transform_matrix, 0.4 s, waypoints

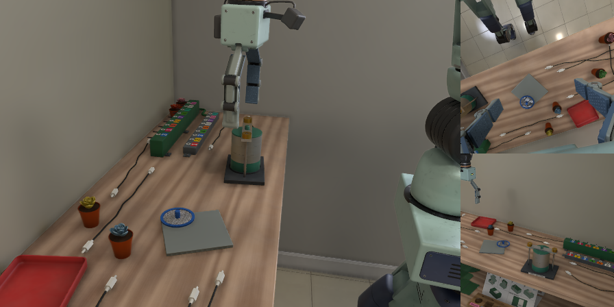R 420 105 1184, 0 0 -100, 0 100 0, 138. Base. Camera 267 733 1391, 24 -88 -40, -96 -28 3
matrix: -1.000 0.000 0.000 0.420 0.000 1.000 0.000 0.105 0.000 0.000 -1.000 1.184; gripper: 0.138
base: 0.000 0.000 0.000

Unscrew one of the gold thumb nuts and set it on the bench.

matrix: -0.953 0.304 -0.008 0.416 0.304 0.953 0.004 -0.042 0.009 0.001 -1.000 1.165; gripper: 0.120
